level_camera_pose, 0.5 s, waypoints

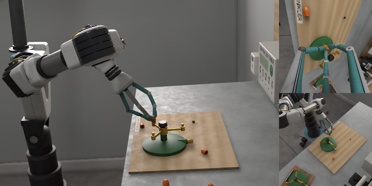R -8 623 1406, 57 81 -15, 72 -58 -38, 9, tips 0 -5 197, 14 9 199, -9 7 199. Base. Camera 718, -3 35 94, 100 8 0
R498656601557581485572442462009t500500500i500500500m500500500 B500500500

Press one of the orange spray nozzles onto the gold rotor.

R498658601556581485572443462023t501511496i465486483m534486483
